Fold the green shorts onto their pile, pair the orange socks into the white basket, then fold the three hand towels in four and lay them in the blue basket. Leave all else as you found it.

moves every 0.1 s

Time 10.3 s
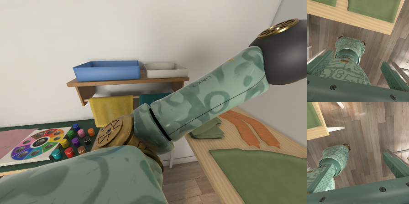C529 R581538123500600500519501402110e576512189 L563549224499600501519501402110e554506294 E580529

E452510
E419517
E389524
E365529
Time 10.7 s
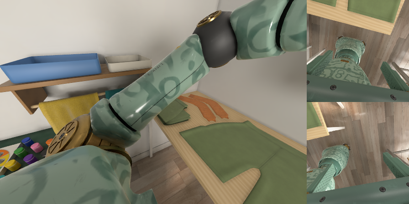C533 R612536156499600500552501414110e584510217 L559548245499600500552501414110e527504308 E559533

E350532
E344533
E348533
E362530
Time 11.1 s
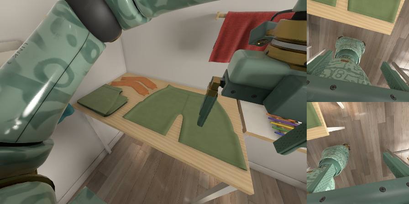C541 R631533238499600500593501464110e572507269 L536544276499600500593501464110e472501306 E521541

E385525
E416518
E450510
hold
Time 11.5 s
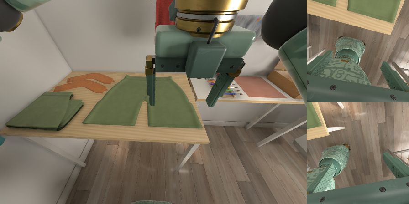C546 R619531283499600500600501499110e553505291 L517542285499600500600501499110e446499290 E501546

hold
hold
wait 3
E502500
E514497
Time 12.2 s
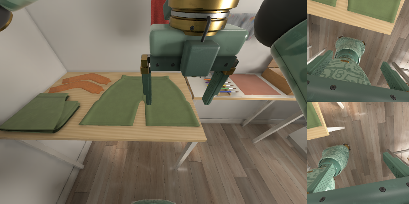C546 R618531285499600500600501500110e552505292 L516542285499600500600501500110e445499289 E500546

E538491
E569484
E600476
E626470
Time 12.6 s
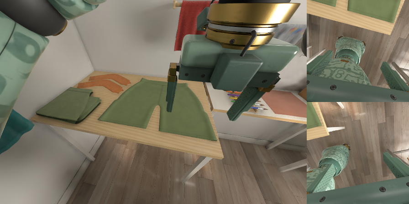C543 R629532255499600500597501476110e566506278 L529544280499600500597501476110e462500301 E514542

E645465
E656462
E656462
E647465
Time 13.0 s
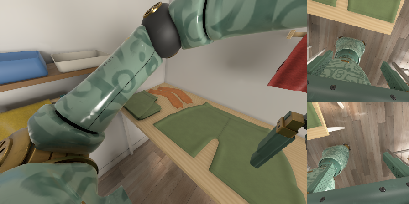C534 R620536173499600500563501423110e584510228 L556547252499600500563501423110e515504310 E551533

E630469
E605475
E572482
hold
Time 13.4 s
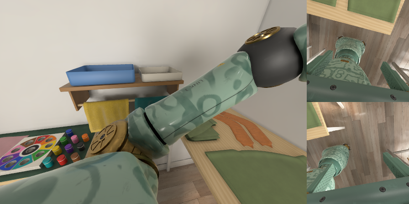C527 R584539125500600500522501402110e577513192 L563550226499600501522501402110e552507296 E578527

hold
hold
hold
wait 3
E497501
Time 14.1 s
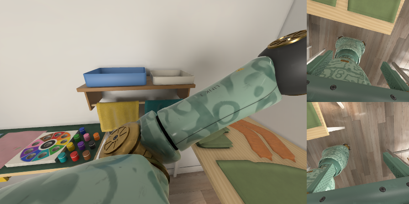C526 R575539118500600500513501401110e574513185 L562551220499600501513501401110e558508291 E583526

E484504
E462508
E434513
E406518
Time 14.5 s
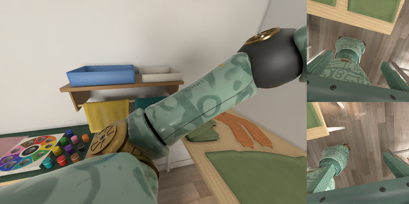C528 R588539129500600500526501403110e578513195 L562550228499600501526501403110e549507297 E575527

E380523
E360527
E344531
E334533
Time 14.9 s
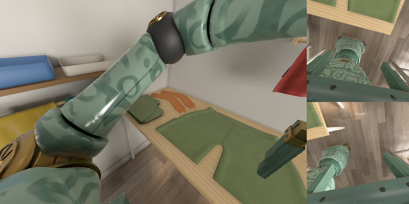C533 R623536179499600500568501426110e584510233 L554548255499600500568501426110e510505311 E548533

E328534
E329533
E337531
E351529
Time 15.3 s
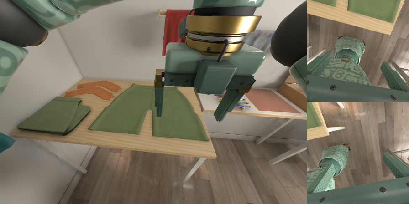C542 R618533284499600500600501500110e552506291 L516544284499600500600501500110e445501289 E500542

E369526
E392521
E418516
E448510
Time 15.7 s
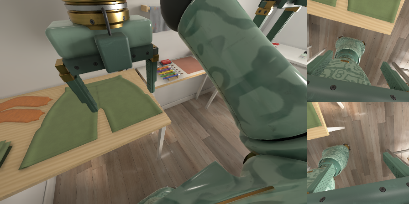C548 R576530333500600499587501549110e514504308 L486542284500600499587501549110e422498253 E471548

hold
hold
hold
hold
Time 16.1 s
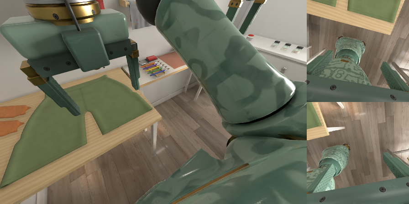C549 R565530340500600499582501557110e507504308 L481541282500600499582501557110e420498246 E466549

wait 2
L500500500
L498504502500502500500
L495510504500504500493
L491516507500506500500
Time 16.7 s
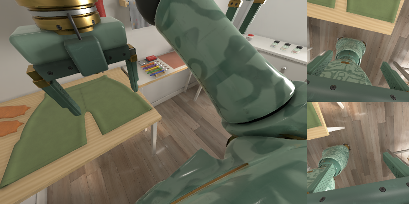C549 R565530340500600499582501557110e507504308 L479544284500600499585501553103e419500247 E466549

L488521509500509500487
L485527512500511500500
Re500500500 L482532514501513500492e486536509
L480536516501515500500e485543509
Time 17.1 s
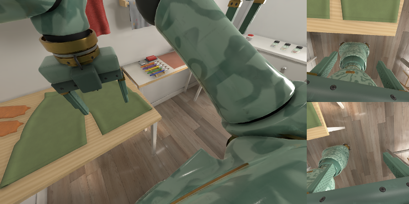C549 R565530340500600499582501557110e507504308 L472557289500600499593500537089e413512250 E466549

L479538517500515501492e487543507
L478539517500515501500e490542505
L478539517501516500492e490543502
L478539516501516500500e492545500
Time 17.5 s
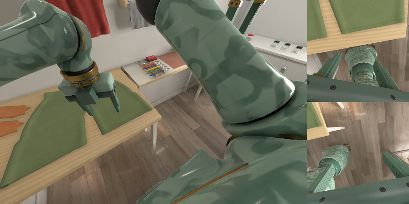C549 R565530340500600499582501557110e507503308 L463574297500600500599500514073e408531252 E466549

L479538516500515500494e495543499
L480536516500515501500e499540498
L481534514500514501495
L484529512501512500500
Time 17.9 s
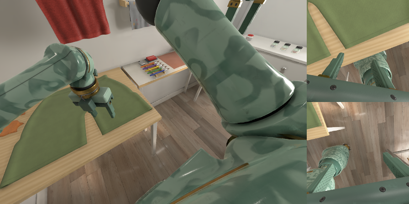C549 R565530340500600499582501557110e507504309 L454590304500600499600500492062e407549252 E466549

L487524510501509500500
L491517508501507500500
L494511505500505500500
L497505503500503501500
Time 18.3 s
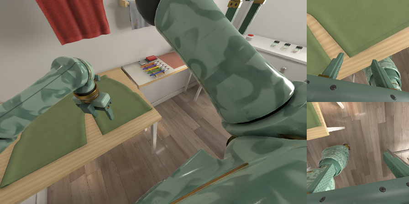C549 R565530340500600499582501557110e507504309 L451597307501600499598499482062e408557251 E466549

L499501501501501501497
hold
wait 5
L501499499
hold
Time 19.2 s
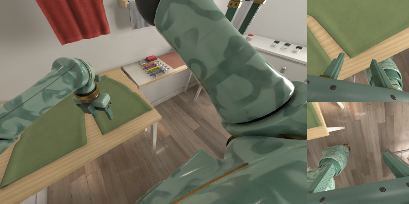C549 R565530340500600499582501557110e507504309 L451597307500600500598500482059e408558251 E466549

hold
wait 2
R502500499499499499500
R506501497498499496500
R510502496497498494500
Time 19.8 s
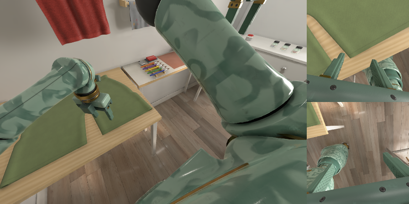C549 R566530340502600498582499558110e507505309 L451597307500600500598500482059e408558251 E466549

R513502494495497492500
R517501493493496489500
R520501491491495486500
R523499490489493484500
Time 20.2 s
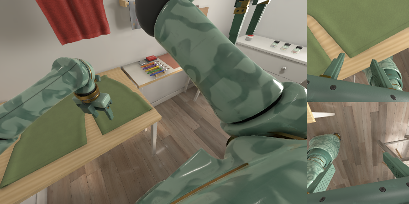C549 R572531337516598490578494562110e506510312 L451597307500600500598500482059e408558251 E466549

R526496488487492482500
R527491488485492480500e501528513
R527486487482492478500e502533514
R526480488478491476500e502538513
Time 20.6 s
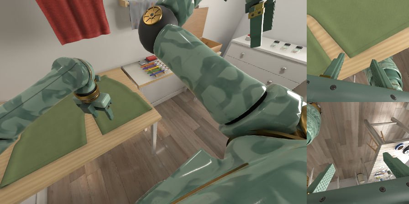C549 R585527332548583472566487574110e506522317 L451596307500600500598500482059e408557251 E466549

R524473489475491474500e502541511
R519466492472491473500e505544510
R512459496470492472500e507547508
R503453502466493470500e509550506
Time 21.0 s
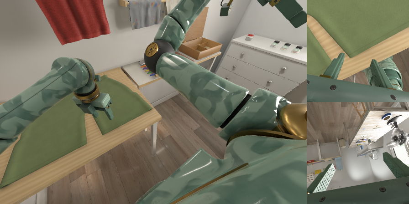C549 R593513328579542455551498586110e508540322 L451596307500600500598500482059e408558251 E466549

R491450509463494469500e511553503
R476448518460495467500e514556499
R461449528458497465500e517557496
R445456538456500463500e521558492
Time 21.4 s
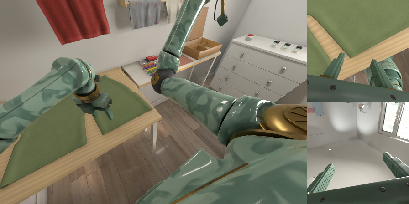C549 R586494334587483455548521585110e514563322 L451596307500600500598500482059e408558251 E466549

R427469548455503461500e525558487
R411487556454506458500e529558482
R398510561455508455500e533556478
R388534564457511449500e540552477
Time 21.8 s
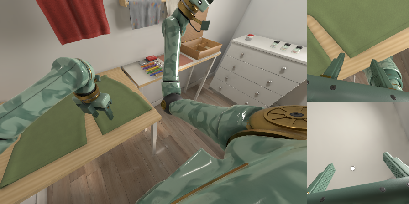C549 R547485360546412493575535556110e525587315 L451596307500600500598500482059e408557251 E466549

R390551562463513443500
R408556561470513440500e561523497
R433553561474509445500e565503511
R450552560473503456500e561488519
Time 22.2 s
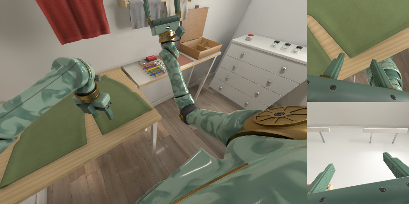C549 R507507386470412537592483534110e548597313 L451596307500600500598500482059e408557251 E466549

R456560557468498465500e553480520
R459569548464497472500e542476518
R458574536463499476500e530473518
R451573518465497477500e515472519
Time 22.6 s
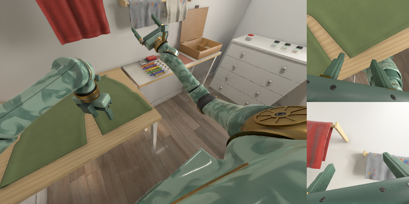C549 R488537407439460568579466551110e565588320 L451596307500600500598500482059e408557251 E466549

R447569500468496477500e503472519
R449570486471494474500e497472518
R460574477473494471500e496472517
R476578472475494468500e497472515
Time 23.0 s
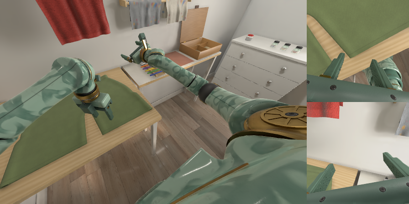C549 R467569403430516569562466571110e564578327 L451596307500600500598500482059e408557251 E466549

R493577471475496467500e497472514
R510568473472502471500e496471514
R521548481470513481500e495471512
R525524492474522491500e494474509
